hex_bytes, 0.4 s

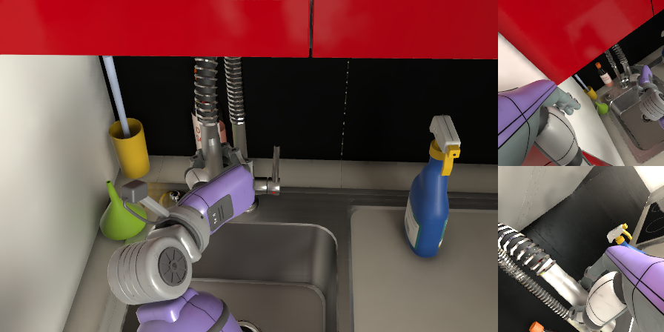R -79 562 608, -23 23 95, 97 -2 24, 9, tips 16 33 124, 21 56 125, 3 58 125, -13 61 122. L -307 295 313, 0 100 0, -9 0 -100, 96, tips 15 12 123, 21 -106 124, 4 -106 125, -13 -107 122. Camera 884, -4 69 72, 100 5 0

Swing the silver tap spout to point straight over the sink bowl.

7C68088127FF800800E2180C7408408098748277F985D8237F7857818802800800800800801000800800800800800800800800800800800800
